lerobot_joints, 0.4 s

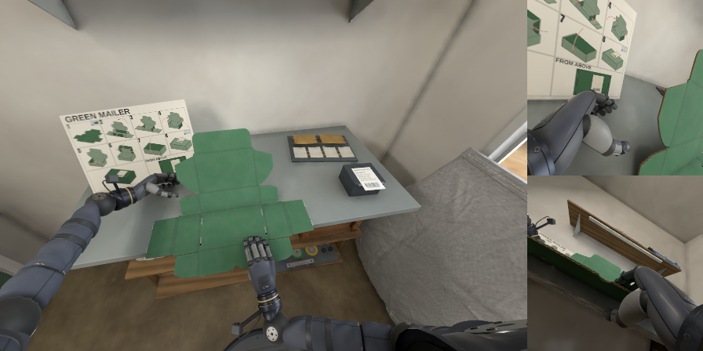R joints 5 21 -74 89 -113 -74 124, 407 -6 834, 96 19 -22, 23 0 97, 35, tips 15 22 125, 21 72 125, 4 72 126, -12 73 122, -28 75 109. L joints 38 39 -36 59 120 -46 -8, 659 236 890, 1 -91 -42, -100 -2 0, 67, tips 15 -6 125, 21 -88 126, 4 -88 125, -12 -89 122, -28 -91 109. Torso joints 713. Base. Camera 130 -13 1427, 70 -11 -70, -16 -99 0
{"right_j1.pos": 5.0, "right_j2.pos": 21.1, "right_j3.pos": -73.9, "right_j4.pos": 88.5, "right_j5.pos": -112.6, "right_j6.pos": -73.9, "right_j7.pos": 123.9, "right_grip.pos": 37, "right_thumb_x.pos": 14.6, "right_thumb_y.pos": 21.7, "right_thumb_z.pos": 124.6, "right_index_x.pos": 20.7, "right_index_y.pos": 72.0, "right_index_z.pos": 125.0, "right_middle_x.pos": 4.4, "right_middle_y.pos": 72.2, "right_middle_z.pos": 125.5, "right_ring_x.pos": -12.2, "right_ring_y.pos": 73.2, "right_ring_z.pos": 121.9, "right_little_x.pos": -27.9, "right_little_y.pos": 74.9, "right_little_z.pos": 109.3, "left_j1.pos": 38.2, "left_j2.pos": 38.7, "left_j3.pos": -36.1, "left_j4.pos": 58.6, "left_j5.pos": 120.5, "left_j6.pos": -45.5, "left_j7.pos": -7.5, "left_grip.pos": 70, "left_thumb_x.pos": 15.2, "left_thumb_y.pos": -6.0, "left_thumb_z.pos": 124.9, "left_index_x.pos": 21.1, "left_index_y.pos": -87.8, "left_index_z.pos": 125.7, "left_middle_x.pos": 4.2, "left_middle_y.pos": -88.2, "left_middle_z.pos": 125.3, "left_ring_x.pos": -12.3, "left_ring_y.pos": -88.9, "left_ring_z.pos": 121.6, "left_little_x.pos": -27.8, "left_little_y.pos": -90.6, "left_little_z.pos": 108.6, "t1.pos": 713.2, "forward.pos": 0.0, "left.pos": 0.0, "turn_left.pos": 0.0}

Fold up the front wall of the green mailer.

{"right_j1.pos": 1.4, "right_j2.pos": 23.0, "right_j3.pos": -70.1, "right_j4.pos": 98.7, "right_j5.pos": -99.5, "right_j6.pos": -64.6, "right_j7.pos": 114.1, "right_grip.pos": 37, "right_thumb_x.pos": 14.7, "right_thumb_y.pos": 21.3, "right_thumb_z.pos": 124.7, "right_index_x.pos": 20.7, "right_index_y.pos": 72.1, "right_index_z.pos": 125.0, "right_middle_x.pos": 4.4, "right_middle_y.pos": 72.4, "right_middle_z.pos": 125.6, "right_ring_x.pos": -12.3, "right_ring_y.pos": 73.1, "right_ring_z.pos": 122.0, "right_little_x.pos": -27.9, "right_little_y.pos": 75.7, "right_little_z.pos": 108.7, "left_j1.pos": 38.2, "left_j2.pos": 38.7, "left_j3.pos": -36.1, "left_j4.pos": 58.6, "left_j5.pos": 120.5, "left_j6.pos": -45.5, "left_j7.pos": -7.5, "left_grip.pos": 70, "left_thumb_x.pos": 15.4, "left_thumb_y.pos": -5.7, "left_thumb_z.pos": 124.8, "left_index_x.pos": 21.1, "left_index_y.pos": -88.1, "left_index_z.pos": 125.7, "left_middle_x.pos": 4.2, "left_middle_y.pos": -88.4, "left_middle_z.pos": 125.3, "left_ring_x.pos": -12.4, "left_ring_y.pos": -89.2, "left_ring_z.pos": 121.6, "left_little_x.pos": -27.8, "left_little_y.pos": -90.3, "left_little_z.pos": 108.5, "t1.pos": 713.2, "forward.pos": 0.0, "left.pos": 0.0, "turn_left.pos": 0.0}
